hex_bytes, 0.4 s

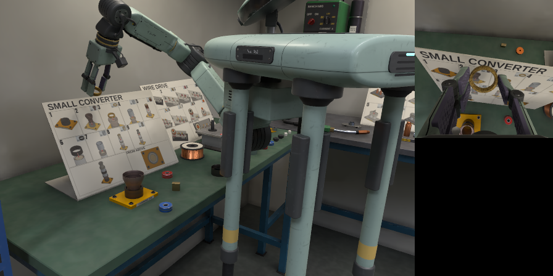R -345 144 1031, -37 89 27, 51 -4 86, 45. Base. Camera 449, 1 28 96, 100 -3 0

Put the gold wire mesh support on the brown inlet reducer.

3616DB89182169D6DFB41800800800
